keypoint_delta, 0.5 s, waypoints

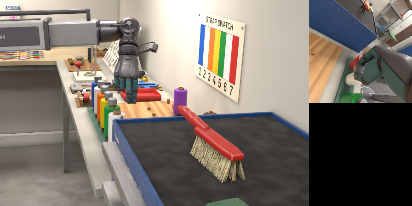R -57 401 1391, 0 100 -1, 2 -1 -100, 21, tips 15 25 122, 24 61 123, 6 62 123, -7 28 64, -17 31 57. Base. Camera 589, 1 28 96, 100 -4 0

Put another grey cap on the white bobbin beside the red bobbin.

R455487491499499486493500515t502520494i498491497m499490496r500500499l501500501
